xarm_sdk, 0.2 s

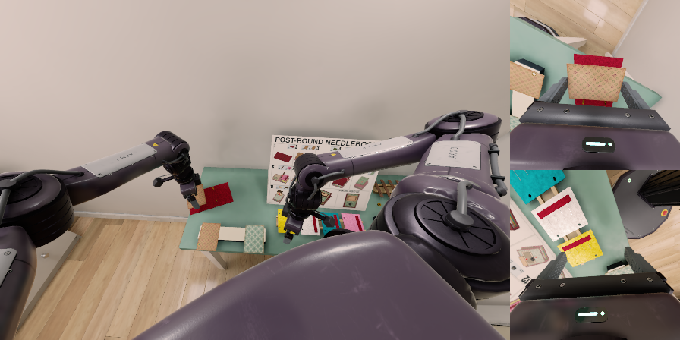R 253 -259 883, 0 0 -100, -60 80 0, 110. L 554 11 863, -1 0 -100, 99 -16 -1, 101. Base. Head -29 52. Camera 122 -38 1484, 54 -30 -79, -48 -88 0
right.set_servo_cartesian([253.0, -258.8, 883.0, 179.9, 0.0, -142.9])
right.set_gripper_position(850)
left.set_servo_cartesian([553.8, 11.3, 862.8, -179.5, -0.1, 81.0])
left.set_gripper_position(778)
base.move(0.0, 0.0, 0.0)
head.move(-28.5, 51.6)

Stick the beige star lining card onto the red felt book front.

right.set_servo_cartesian([253.1, -258.9, 882.9, 180.0, 0.0, -142.9])
left.set_servo_cartesian([561.8, 13.4, 847.8, -179.9, 0.0, 81.5])
left.set_gripper_position(741)
head.move(-28.4, 51.6)
